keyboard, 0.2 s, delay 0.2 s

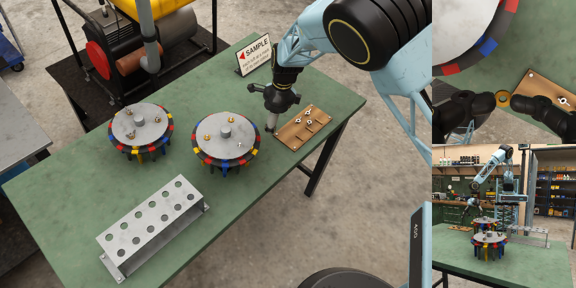R 193 886 744, -1 100 1, 34 0 94, 15, tips 0 -22 158, 30 100 174, 0 17 160, -30 101 174. Base. Camera 1036, 0 80 59, 100 0 0

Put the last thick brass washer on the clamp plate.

> a17 r11 s15 e8 x15
